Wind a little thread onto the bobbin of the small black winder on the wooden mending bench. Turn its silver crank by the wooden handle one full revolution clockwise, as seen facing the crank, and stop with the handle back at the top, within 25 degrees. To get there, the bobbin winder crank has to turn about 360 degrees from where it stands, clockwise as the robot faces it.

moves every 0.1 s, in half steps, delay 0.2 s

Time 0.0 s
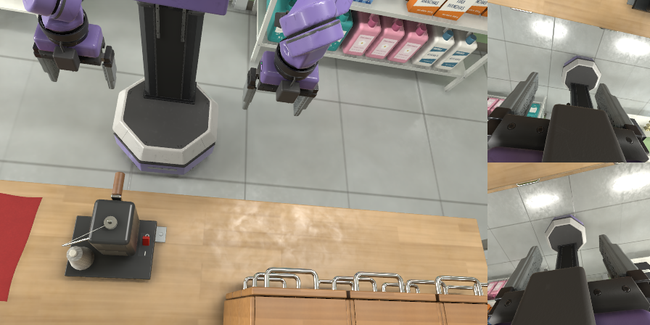C565 R454658355500600500400500502094e392600413 L544648345500600500400500502094e576591422

hold
L486508496496498505500
L466518492491496511500
L438534487483494519500
L416544482478492526500
L403552478475490528500
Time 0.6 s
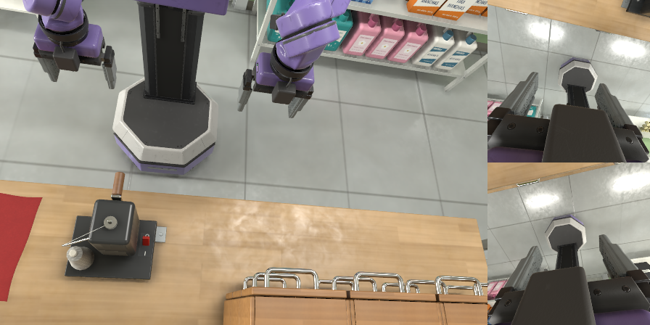C565 R454658355500600500400500502094e392601413 L539651343495600495400495500094e577591422

L399554477473488532500e511512489
L397554476473488532500e508512486
L397552476472488534500
L399552477472490534500
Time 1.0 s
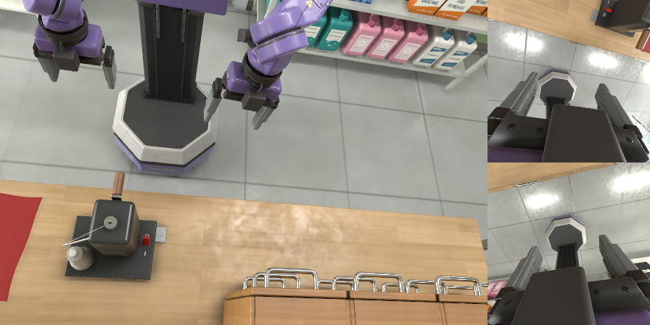C565 R454658355500600500400500502094e392601413 L524659340480596481402479496094e578592421

L398552478471490533500
L398550478471490533500
L398550478471488533500
L399550477472488534500
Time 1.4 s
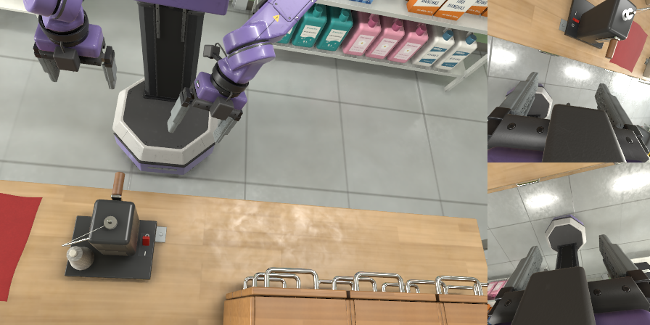C565 R454658355500600500400500502094e392600413 L506669336464586464409460495094e576593418

L401550477472488534500
L405546479473490532500
L415542481475490528500
L430536485479492524500
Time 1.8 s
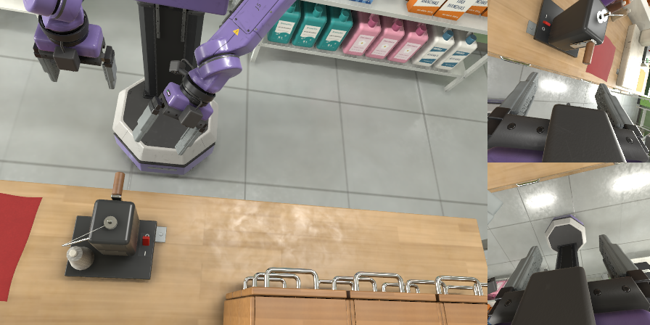C565 R454658355500600500400500502094e392600413 L486679331450568447421439497094e557591412

L446526488483494519500
L466516492488496512500e430510496
L484508496e458504502
Le479502504
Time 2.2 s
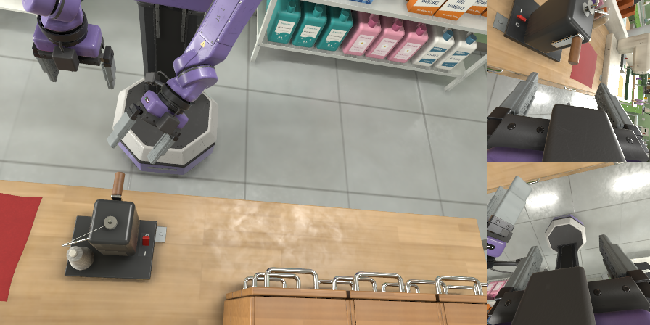C565 R453658355500600500400500502094e392600413 L475684329445556438429430501094e539592410

hold
hold
L499502497500500500495
L493508482
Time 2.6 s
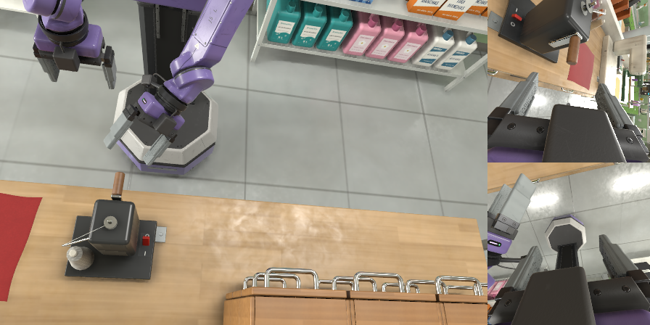C565 R454658355500600500400500502094e392601413 L475684329444554437429429502094e536592410

L484516461500500500479
L476520440
L473524430500500500480
L476522433
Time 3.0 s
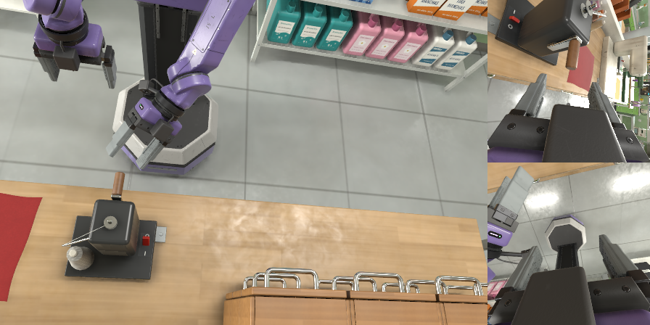C565 R454658355500600500400500502094e392601413 L472686323444554437429429502069e536596406

L480518446499500502493
L487512464
L492506479
L496502490
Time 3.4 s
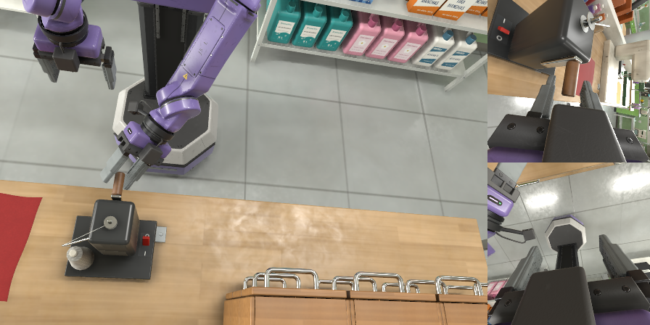C565 R454658355500600500400500502094e392601413 L468690313444554437429429502042e536603399

hold
hold
L500500500500498500488
hold
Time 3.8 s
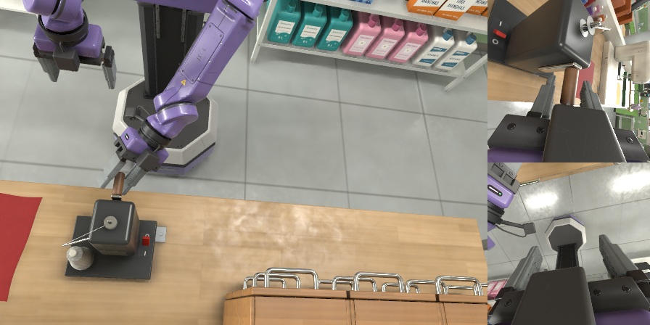C565 R454658355500600500400500502094e392601413 L467690311444554437430429502042e536606397

hold
hold
L502500501500500500487
hold
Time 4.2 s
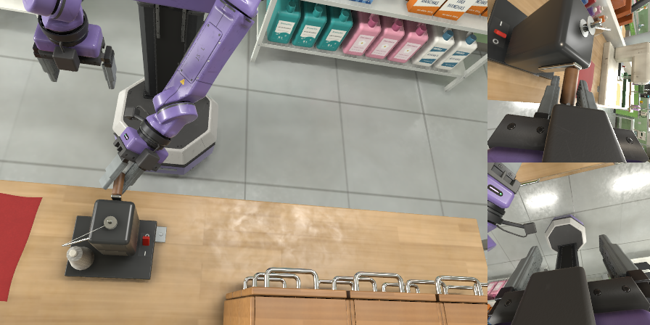C565 R454658355500600500400500502094e392601413 L467690311445554437430429501030e535605397

hold
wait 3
L491500501501500498506
L478502501
L461506501
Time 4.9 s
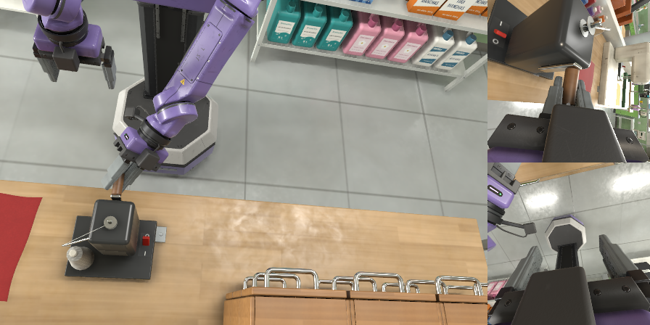C565 R454658355500600500400500502094e392601413 L467690311445554437429429501022e535605397

L450514500
L445528501499500502500
L446540499
L452552499
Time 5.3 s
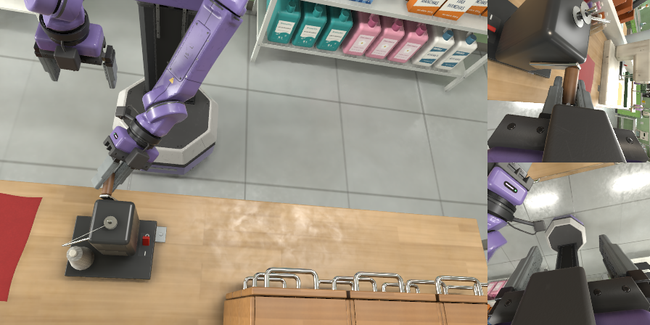C565 R454658355500600500400500502094e393601413 L460692311445554436429430501022e527608398

L464562498e476548479
L477568499e498552469
L490570498502500501500e506550470
L505570498e516550468
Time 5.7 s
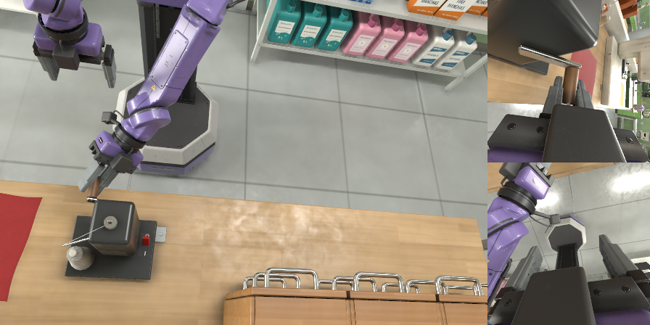C565 R454658355500600500400500502094e392601413 L453702312445554436429429501021e520615396

L519568497e524548469
L532562496e543544466
L544556495
L554546495
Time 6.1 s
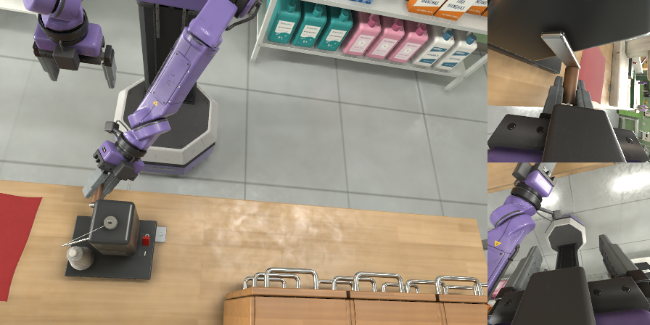C565 R454658355500600500400500502094e392601413 L455712312445554436429430502021e522621392

L563534494
L568520494
L570506493502500501506
L570492493
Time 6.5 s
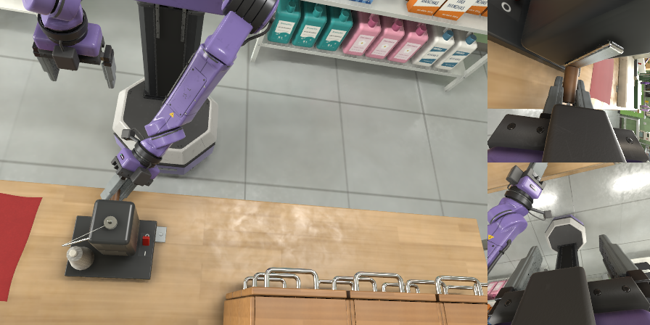C565 R453658355500600500400500502094e392601413 L464720312445554436429430502021e530626387

R503500499 L569478492
L562462492
L551450491
L541438491
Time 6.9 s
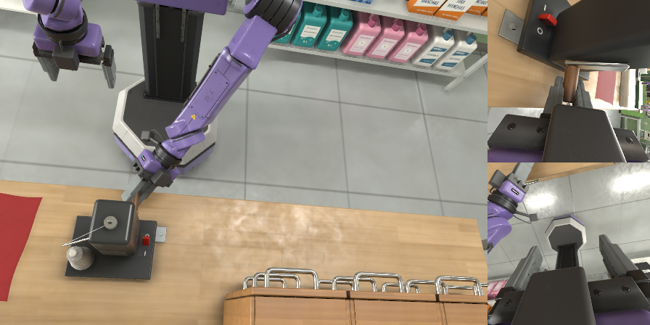C565 R454658355500600500400500502094e392601413 L477717312445555437428430502020e543623387

L527432492
L513426490
L497426492
L482426492
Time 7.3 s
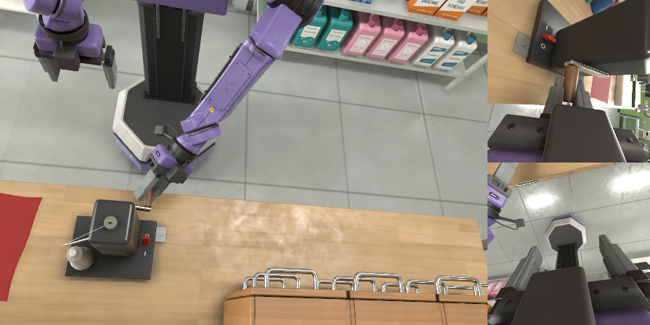C565 R454658355500600500400500502094e392601413 L483708312445555437429430502020e549617389

L468432493
L453438493
L442450493
L438464493
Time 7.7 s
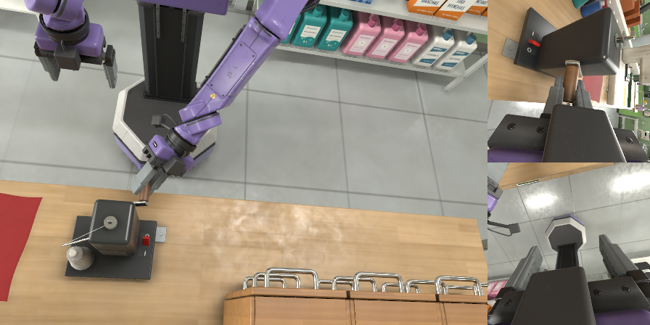C565 R454658355500600500400500502094e392601413 L480696312445555437428430501020e548608394

L440478494
L450492494
L461498494
L475502493
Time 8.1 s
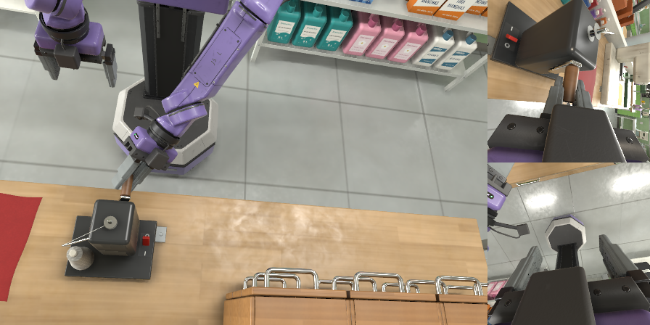C565 R454658356500600500400500502094e392601413 L470690312445554436429430502020e540606396

hold
L496502494
hold
hold
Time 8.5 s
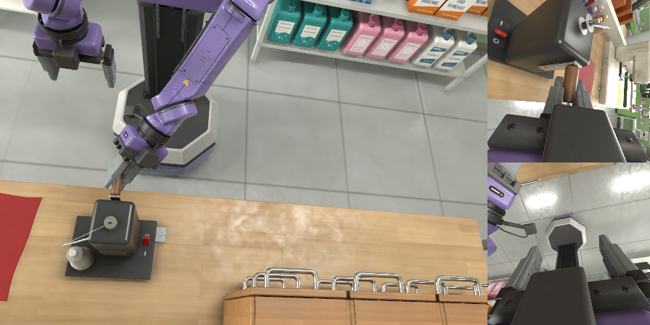C565 R454658356500600500400500502094e392601413 L467690312445554437429430502020e538606396

L497502497500500500525
L499500502500500500540
L504496517500500500540
L515486537499500502534
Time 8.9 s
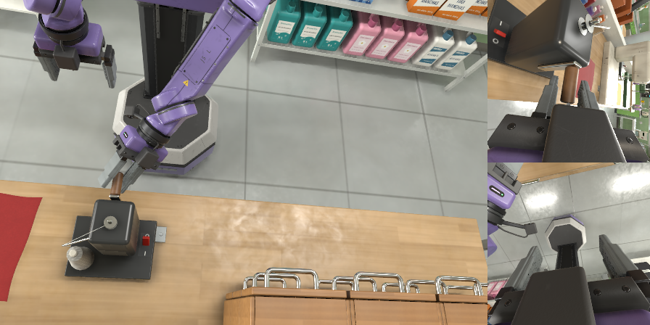C565 R454658355500600500400500502094e392601413 L467690312445554437429430502050e538606396

L524476560e508452536
L530472578e511442550
L531470585e510438559
L528472582e514446560
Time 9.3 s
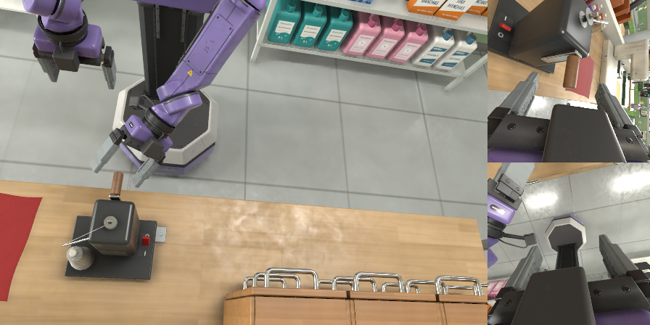C565 R454658355500600500400500502094e392600413 L471687321444553436430429502094e540599402

L525478565e514458549
L517484546e511472535
L511492526e507484520
Le503494508
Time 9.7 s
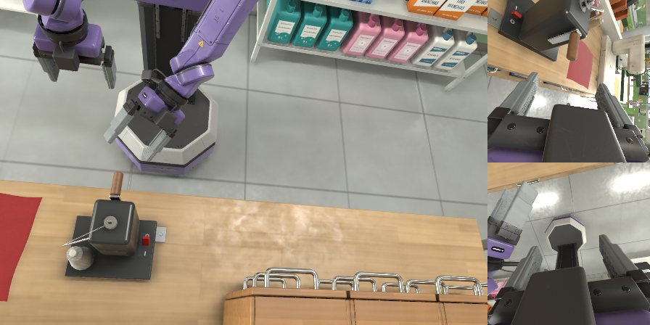C565 R454658355500600500400500502094e392601413 L475683332444553436430429502094e541592410

hold
hold
hold
hold
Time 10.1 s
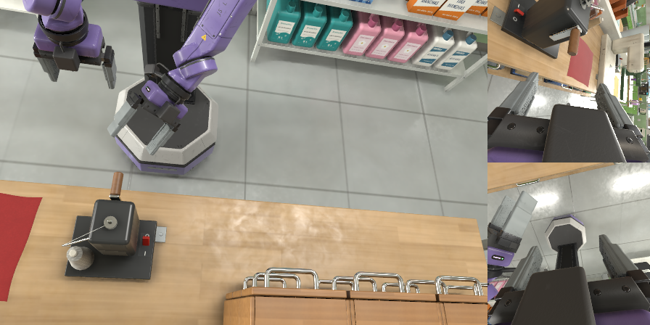C565 R454658355500600500400500502094e392601413 L476682334444554436430429502094e542590412

hold
hold
hold
hold
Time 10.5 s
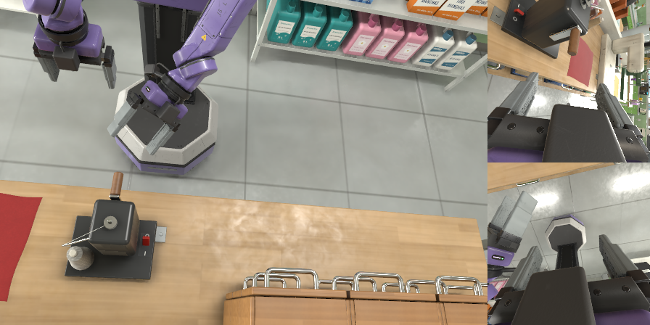C565 R454658355500600500400500502094e392601413 L476682334444554436430429502094e542590412

hold
hold
hold
hold
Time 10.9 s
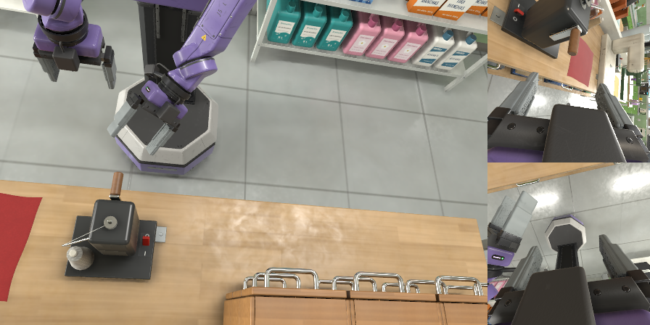C565 R454658355500600500400500502094e392601413 L476682334444554436430429502094e542590412

done
